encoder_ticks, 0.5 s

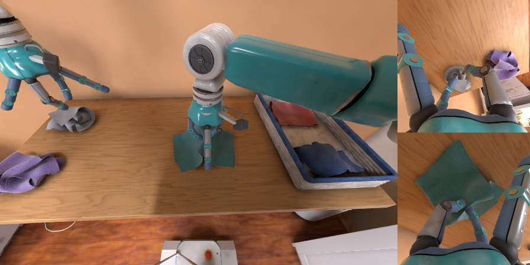R joints 45 8 -56 79 41 -94 -28, 408 -17 57, 1 0 -100, -3 100 0, 2, tips 0 -4 122, 98 0 106, 0 11 123, -98 0 107. L joints 93 62 -122 103 -82 46 -109, 436 323 149, 0 -1 -100, -94 -34 0, 28, tips 0 12 123, 98 0 107, 0 -29 123, -99 0 106. Torso joints 632. Base. Head 0 48. Camera 155 0 355, 67 0 -74, 0 -100 0
2559,2136,1414,2942,2511,976,1735,2,0,-4,122,98,0,106,0,11,123,-98,0,107,3110,2754,660,3217,1116,2574,807,28,0,12,123,98,0,107,0,-29,123,-99,0,106,632,0,0,2048,2048,2594

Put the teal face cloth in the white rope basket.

2593,2154,1452,3016,2548,890,1761,0,0,2,118,99,0,106,0,-1,117,-98,0,106,3109,2754,660,3217,1116,2574,807,27,0,12,123,99,0,106,0,-29,123,-99,0,106,632,0,0,2048,2049,2594
